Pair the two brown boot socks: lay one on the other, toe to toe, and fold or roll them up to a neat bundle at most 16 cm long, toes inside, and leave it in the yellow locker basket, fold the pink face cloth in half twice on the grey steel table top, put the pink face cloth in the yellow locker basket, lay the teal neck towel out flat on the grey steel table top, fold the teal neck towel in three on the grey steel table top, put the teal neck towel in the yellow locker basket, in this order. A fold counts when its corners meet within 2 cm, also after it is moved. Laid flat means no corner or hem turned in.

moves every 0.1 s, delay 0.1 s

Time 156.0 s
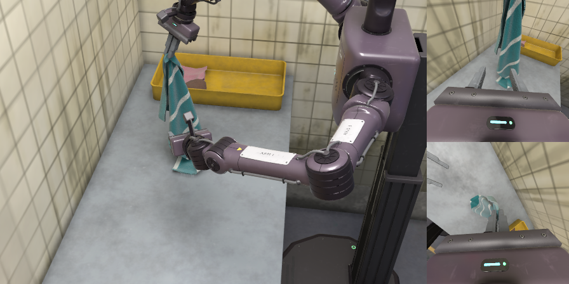C539 R466703604467594505425470559004e558644636 L475743562469537587594500534055e562693464

L491505521
L486507530500500500492
L482511538
L479512542500500501488e462504531
L480512541
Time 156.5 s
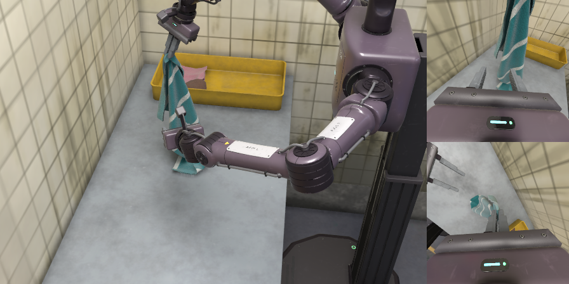C539 R466703604467594505425470559004e558644636 L469747575469537588594499533046e550694472

L483510538
L486510533
L489510529
L490510526
L491510524
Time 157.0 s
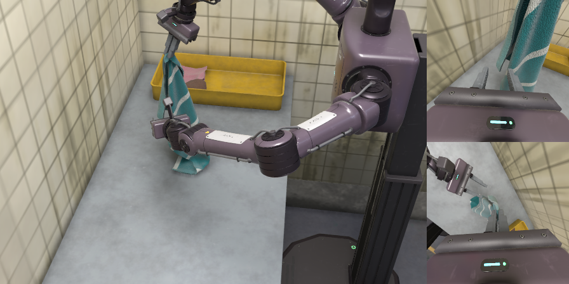C539 R466703604467594505425470559004e558645635 L459754595469537588594500533043e536698488

L492509522
L493507521
L495506517
L497504512
L499502506
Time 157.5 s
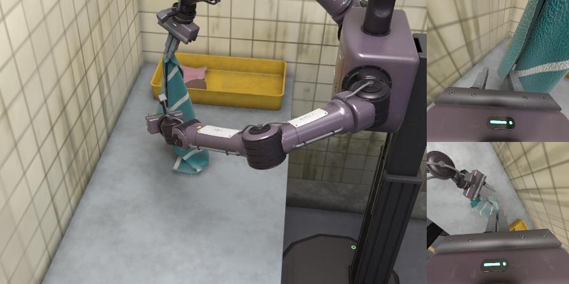C539 R466703604467594505425470559004e558645635 L454759607469537588594500533043e530703499

hold
hold
L502498500499500500460
L502499501499500500460
L501499501500500500460
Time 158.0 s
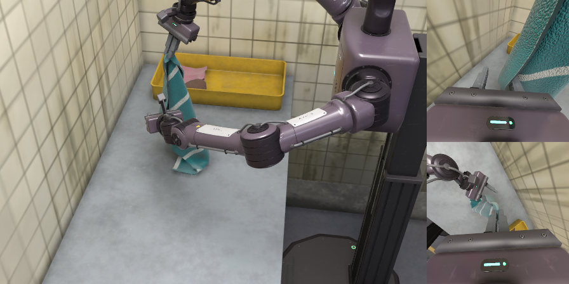C539 R466703604467594505425470559004e558645635 L453760608469538587594500533043e530703501

hold
hold
L502499501500500500471
hold
hold
